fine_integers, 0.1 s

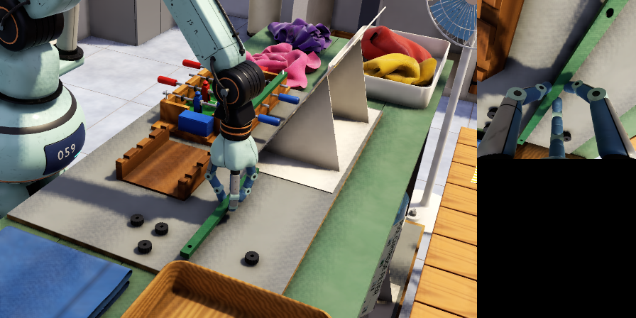R 506 -66 44, -1 1 -100, 100 0 -1, 23, tips 0 -17 147, 17 11 148, -17 11 148. Base. Camera 885 -962 726, -32 79 -52, 91 41 6
50627,-6578,4364,-22178,-22147,1,2277,0,-1713,14730,1685,1145,14758,-1718,1147,14768,0,0,0

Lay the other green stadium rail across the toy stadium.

50532,-6402,5864,-22174,-22146,10,802,0,-214,13977,1185,11,14365,-1206,12,14374,-5,3,0
